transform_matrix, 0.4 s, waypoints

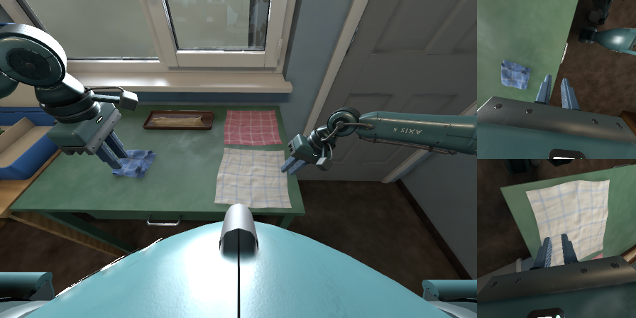R 432 -160 831, -1 43 -90, 0 90 43, 20. L 354 272 976, -1 -1 -100, -100 -1 1, 20. Base. Head 0 50. Camera 107 0 1268, 65 0 -76, 0 -100 0
right matrix: -1.000 0.004 -0.007 0.432 0.001 0.903 0.429 -0.160 0.008 0.429 -0.903 0.831; gripper: 0.020
left matrix: 0.009 -1.000 -0.008 0.354 -1.000 -0.009 -0.006 0.272 0.006 0.008 -1.000 0.976; gripper: 0.020
base: 0.000 0.000 0.000
head: 0.001 0.869

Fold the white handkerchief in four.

right matrix: -1.000 0.004 -0.007 0.432 0.001 0.904 0.428 -0.160 0.008 0.428 -0.904 0.831
base: -0.006 -0.034 0.001
